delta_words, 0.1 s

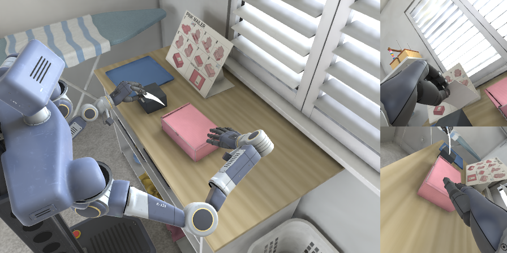R 125 917 736, -8 99 12, -54 -14 83, 27, tips 56 104 74, 26 139 103, 4 154 102, -18 145 97, -40 122 85. L -208 838 1000, 72 50 49, -42 87 -28, 0, tips 15 -41 124, 21 -52 125, 4 -51 125, -12 -49 121, -28 -49 109. Base. Camera 1773, -1 72 69, 100 1 0

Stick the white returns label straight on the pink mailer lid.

R right 0 tipaway 0 open 1t500500500i500505494m500500500r500500501l500500500 L right 31 near 20 tipaway 0t501491497i499506498m500503499r499500500l500499500 B500500500
